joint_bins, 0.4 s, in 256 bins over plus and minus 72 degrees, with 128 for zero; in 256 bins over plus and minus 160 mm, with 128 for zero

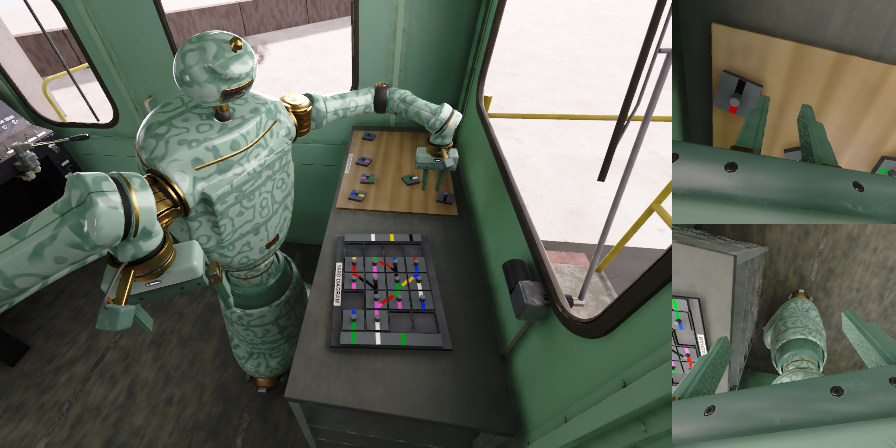R joints 152 74 -106 122 -115 141 -144, 363 -340 251, 0 1 -100, -64 -77 -1, 110. L joints 90 67 -73 102 127 -119 9, 497 376 71, 1 -1 -100, -91 -40 0, 30. Torso joints 239. Base. Camera 707 -410 662, -43 58 -69, 83 56 -5

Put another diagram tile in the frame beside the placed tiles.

128 128 128 128 128 128 128 255 119 146 136 120 127 131 80 69 128 128 128 128
